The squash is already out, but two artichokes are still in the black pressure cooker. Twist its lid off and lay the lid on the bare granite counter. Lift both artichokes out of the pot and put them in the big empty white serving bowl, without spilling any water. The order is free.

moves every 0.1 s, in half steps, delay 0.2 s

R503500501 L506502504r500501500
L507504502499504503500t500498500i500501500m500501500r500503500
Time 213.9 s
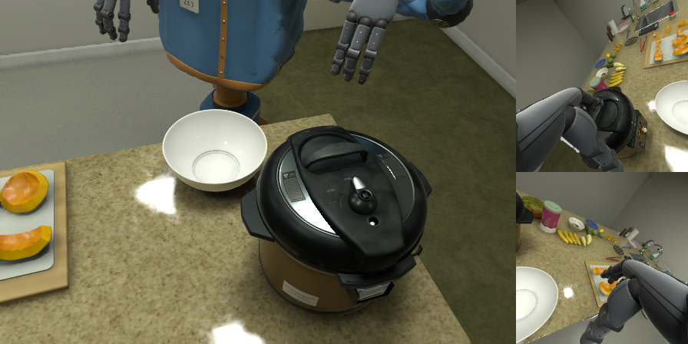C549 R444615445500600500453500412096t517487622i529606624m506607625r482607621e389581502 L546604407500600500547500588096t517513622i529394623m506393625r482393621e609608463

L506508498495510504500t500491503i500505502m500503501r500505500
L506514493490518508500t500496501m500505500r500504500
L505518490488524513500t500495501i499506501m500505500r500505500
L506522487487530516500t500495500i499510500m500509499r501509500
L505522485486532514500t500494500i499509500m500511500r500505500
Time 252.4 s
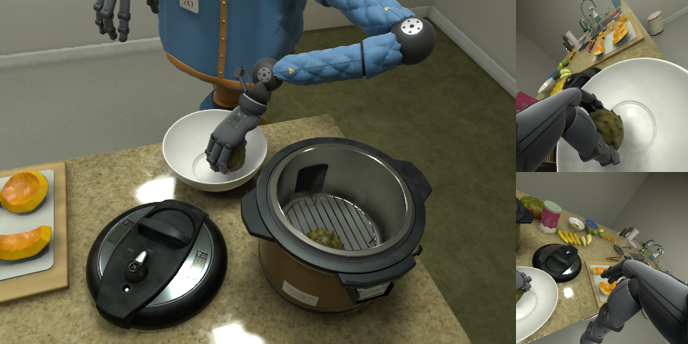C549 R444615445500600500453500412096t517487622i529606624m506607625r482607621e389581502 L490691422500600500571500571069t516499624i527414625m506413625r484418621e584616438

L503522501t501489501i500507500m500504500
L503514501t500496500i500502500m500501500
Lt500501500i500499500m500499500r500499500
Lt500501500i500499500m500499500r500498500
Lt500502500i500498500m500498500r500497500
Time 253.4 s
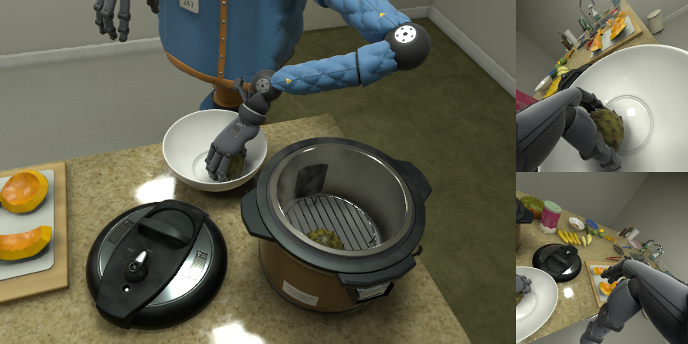C549 R444615445500600500453500412096t517487622i529606624m506607625r482607621e389581501 L490696422500600500571500571086t516507624i528405625m506405625r483409621e583618437

Lt501498500
Lm500499500
hold
hold
L504480500t500501500r500499500
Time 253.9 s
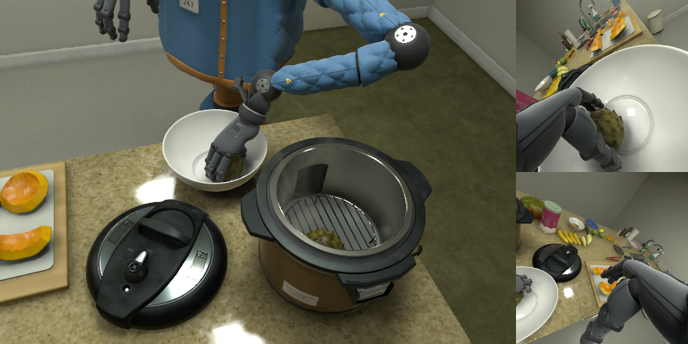C549 R444615445500600500453500412096t517487622i529606624m506607625r482607621e389581501 L490696422500600500571500571087t517505624i528401625m506401625r483402621e583618437

L504458500i500499500m500499500r500498500
L504444500t500501500
L504434500500496500500t500502500i500498500m500498500r500498500
L504418500500488500500i500499500r500499500
L504408499501480502500e484462491
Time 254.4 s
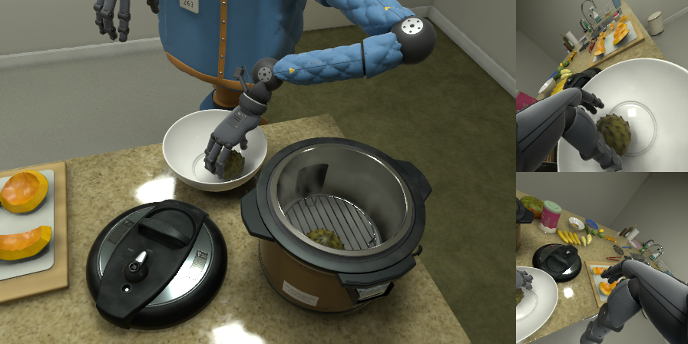C549 R444615445500600500453500412096t517487622i529606624m506607625r482607621e389581502 L491684422500600499570500572091t517507624i528400625m506400625r483400621e586614439

L508412493502472499500e480458486
L514422486502466499500e475466486
L515434484500462500500e473470485
L516438481500462500500
L514440482500462500500
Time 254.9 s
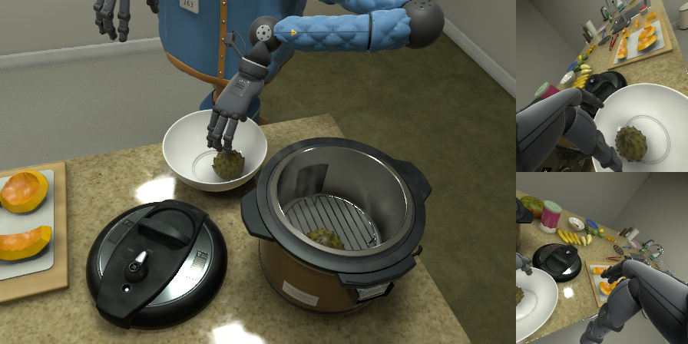C549 R444615445500600500453500412096t517487622i529606624m506607625r482607621e389581502 L492662419499600500548500588092t517508623i529399625m506399625r483399621e586605439

L514440482500462500500
L516440481500464500500
L516442481500464500500
L517446478499462498500
L520448475499462498500e458464486
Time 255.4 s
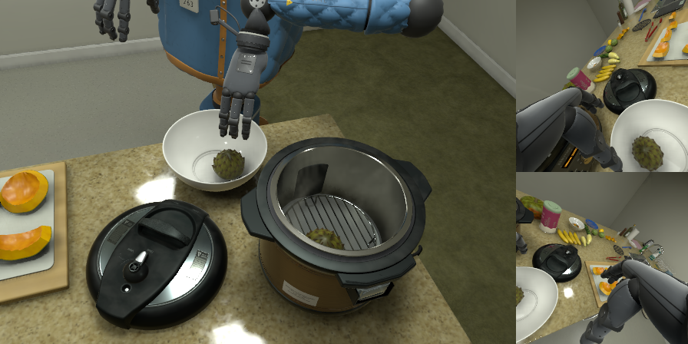C549 R444615445500600500453500412096t517487622i529606624m506607625r482607621e389581501 L496646414499600500514500599092t517508623i529399625m506399625r483399621e582598437

L526458467500462500500
L531468458500464500500
L536482448500464500500
L541492439500462500500
L545500433500462500500
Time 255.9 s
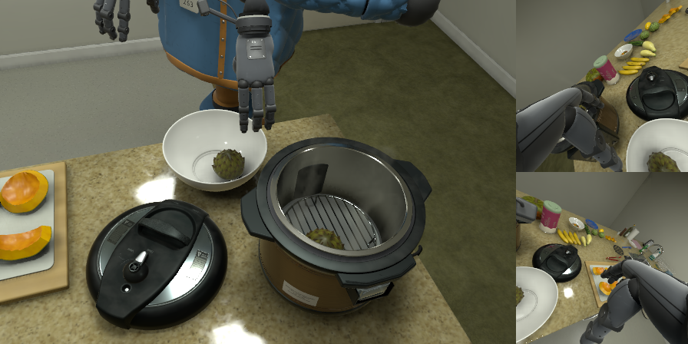C549 R444615445500600500453500412096t517487622i529606624m506607625r482607621e389581501 L502635404499600500478500598092t517508623i529399625m506399625r483399621e578593437

L548502430500462500500
L550504429499464498500e474494488
L548506430499464498500
L547504428498462501500
L547506428498462501500
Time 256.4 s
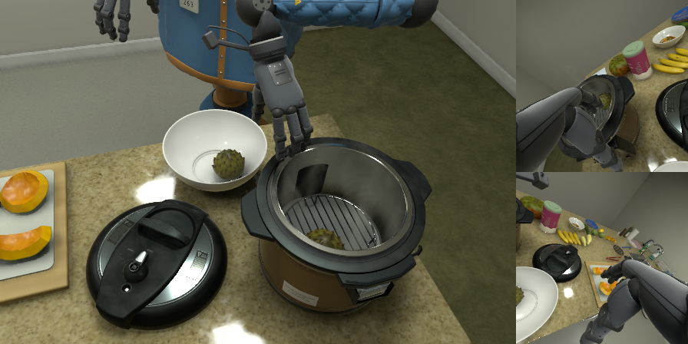C549 R444615445500600500453500412096t517487622i529606624m506607625r482607621e389581502 L514636384500600501446499584092t517508623i529399625m506399625r483399621e577594436

L549506428497464499500
L548506430497464499500
L548504430500462500500
L548504430500462500500
L545504433498466501500e424498475
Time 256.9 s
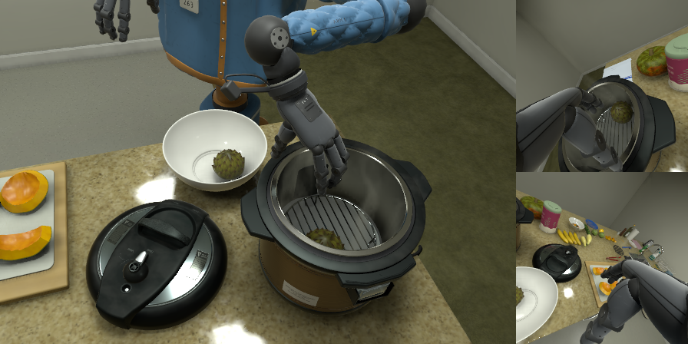C549 R444615445500600500453500412096t517487622i529606624m506607625r482607621e389581502 L527637364500600501419499559092t517508623i529399625m506399625r483399621e569595432

L541506439497468499500
L532502456497476499500
L520502475497486499500
L514500491498494501500
L506500500498498501500
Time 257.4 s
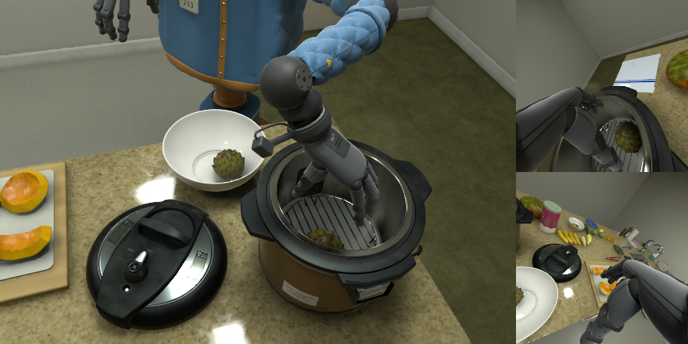C549 R444615444500600500453500412096t517487622i529606624m506607625r482607621e389581502 L536638350500600501407500537092t517508623i529399625m506399625r483399621e557595428

hold
hold
hold
hold
L505518502
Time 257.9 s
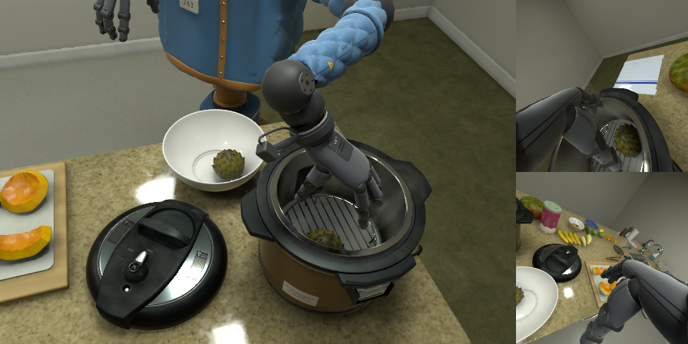C549 R444615445500600500453500412096t517487622i529606624m506607625r482607621e389581502 L536638349500600500407500536092t517508623i529399625m506399625r483399621e556596428

L505540502
L506562504
L504576505
L503582503
L503582503e471534492
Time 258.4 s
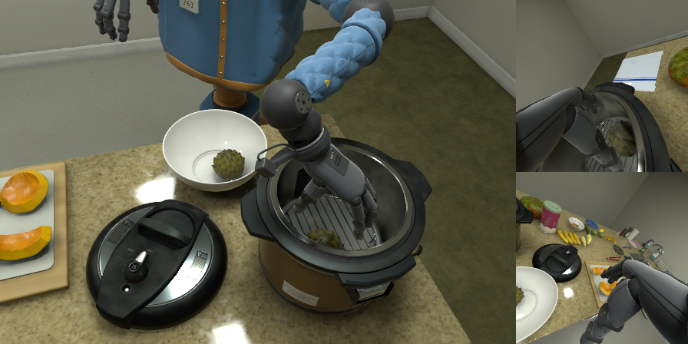C549 R444615445500600500453500412096t517487622i529606624m506607625r482607621e389581502 L536650349500600500407500536092t517508623i529399625m506399625r483399621e558601427

L504572505
L502560506
L503546503
L503534503
L503518503
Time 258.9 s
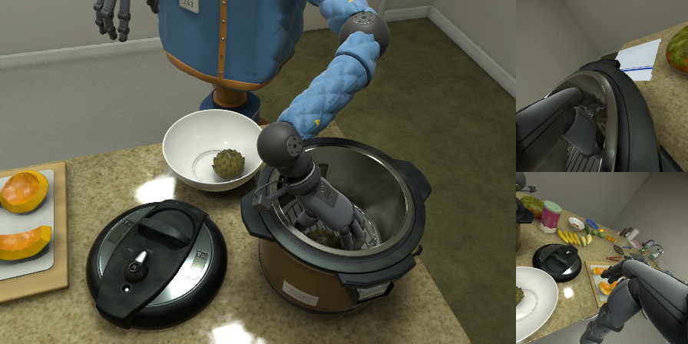C549 R444615445500600500453500412096t517487622i529606624m506607625r482607621e389581502 L536669349500600500407500536092t517508623i529399625m506399625r483399621e557609426

hold
hold
Lt500497500i500502500m500502500r500503500
Lt500495500i500505500m500505500r500505500
Lt500495500
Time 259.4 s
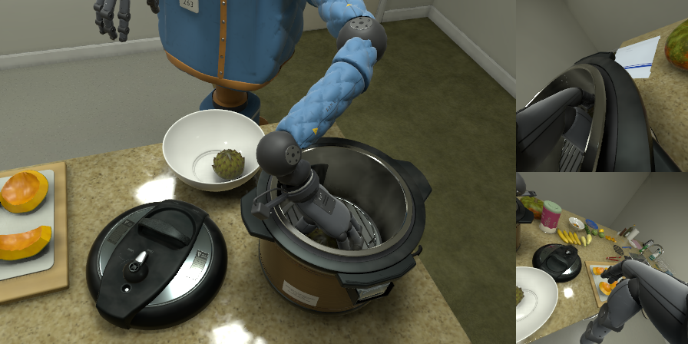C549 R444615445500600500453500412096t517487622i529606624m506607625r482607621e389581502 L536671349500600500407500536091t517507624i528400625m506400625r483400621e557610426

Lt500496500i500504500m500505500r500505500
Lt500495500i500504500m500505500r500505500
L504500505t500495500i500504500m500505500r500505500
Lt500495500i500504500m500505500r500505500
Lt500496500i500504500m500500499r500505500
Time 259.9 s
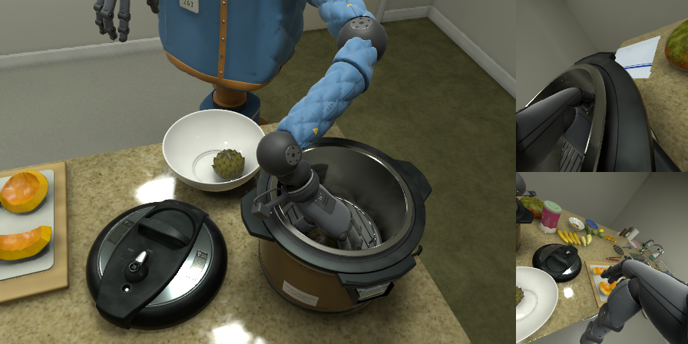C549 R444615445500600500453500412096t517487622i529606624m506607625r482607621e389581502 L536671349500600500407500536075t517499624i528407625m506407625r483408621e557610426

Li500501500m500501500
Lt500490501i500504501m500502500
Lt500484500i499508501m500505500
hold
Lt501485500i499509500m500506500
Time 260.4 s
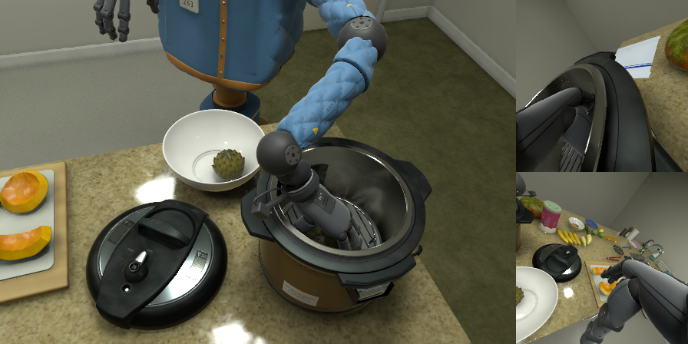C549 R444615445500600500453500412096t517487622i529606624m506607625r482607621e389581502 L536671349500600500407500536071t516495624i528408625m506408625r484413621e557610426

Li499510500m500507500r500501500
hold
Lt502485500
hold
hold
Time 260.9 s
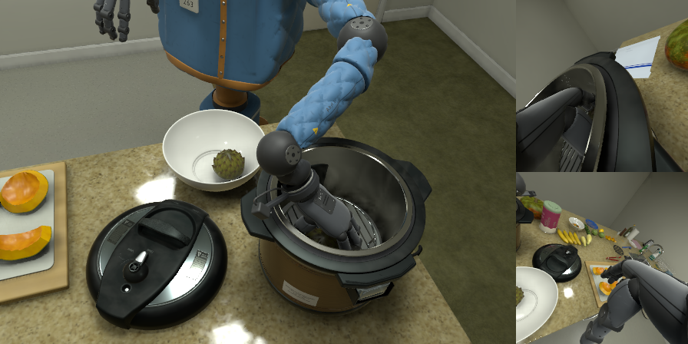C549 R444615445500600500453500412096t517487622i529606624m506607625r482607621e389581502 L536671349500600500407500536070t516495624i528409625m506409625r484413621e557610426

hold
hold
hold
L504498505
hold
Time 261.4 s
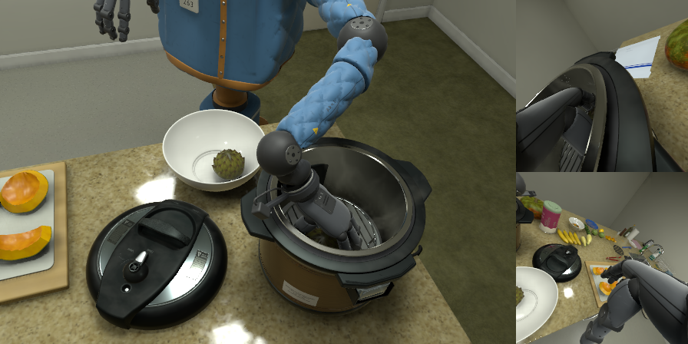C549 R444615445500600500453500412096t517487622i529606624m506607625r482607621e389581502 L536671349500600500407500536070t516495624i528409625m506409625r484414621e557610426

hold
L503480503
L503458503
L503438503
L504426505500502500500
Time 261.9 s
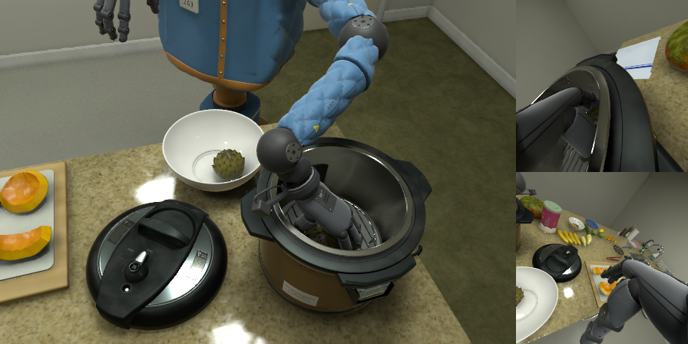C549 R444615444500600500453500412096t517487622i529606624m506607625r482607621e389581502 L536667349500600500407500536070t517495624i528409625m506409625r484414621e557608427

Re488512502 L504412505500506500500e478460500
L506400504500510500500e478454500
L504394505500512500500e477454502
L498400511500514500500
L484424530500522500500
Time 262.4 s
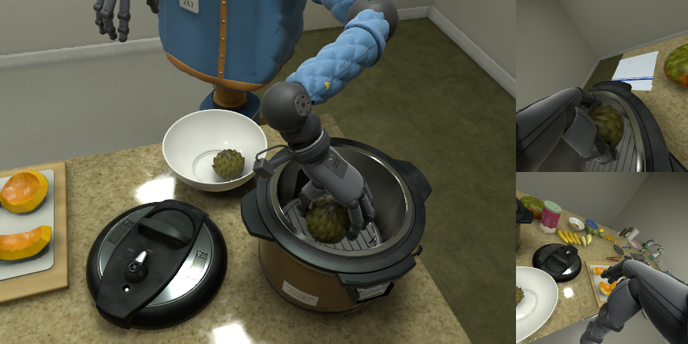C549 R444615445500600500453500412096t517487622i529606624m506607625r482607621e389581501 L536642350500600500409500542070t517495624i528409625m506409625r484414621e560597428

L470454550500530500500
L462480564500536500500
L457494568500536500500
L456500568503536501500
L455500567503536501500e506494504
